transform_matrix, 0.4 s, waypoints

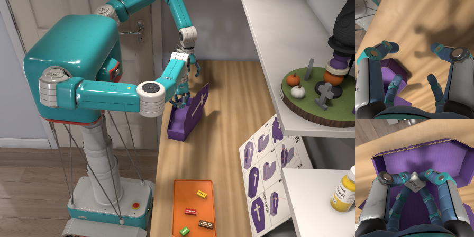R 413 29 127, -1 0 -100, 82 57 -1, 23, tips 0 -18 123, 18 0 123, 0 19 123, -17 0 122. L 420 276 120, 2 0 -100, -2 100 0, 70, tips 0 42 123, 41 0 124, 0 -42 123, -42 0 123. Base. Camera 558 -1050 998, -10 74 -66, 99 14 1
right matrix: -0.565 0.825 -0.005 0.413 0.825 0.565 -0.004 0.029 -0.001 -0.007 -1.000 0.127; gripper: 0.023; thumb: 0.000 -0.018 0.123; index: 0.018 0.000 0.123; middle: 0.000 0.019 0.123; ring: -0.017 0.000 0.122
left matrix: -1.000 -0.024 0.017 0.420 -0.024 1.000 0.002 0.276 -0.017 0.002 -1.000 0.120; gripper: 0.070; thumb: 0.000 0.042 0.123; index: 0.041 0.000 0.124; middle: 0.000 -0.042 0.123; ring: -0.042 0.000 0.123
base: 0.000 0.000 0.000

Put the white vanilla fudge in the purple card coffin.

right matrix: -0.543 0.840 0.006 0.431 0.840 0.543 0.000 0.093 -0.003 0.005 -1.000 0.053; gripper: 0.009; thumb: 0.000 -0.007 0.118; index: 0.005 0.001 0.117; middle: -0.002 0.003 0.116; ring: -0.006 0.001 0.117
left matrix: -1.000 -0.024 0.017 0.420 -0.024 1.000 0.002 0.276 -0.017 0.001 -1.000 0.120; gripper: 0.069; middle: 0.000 -0.041 0.124
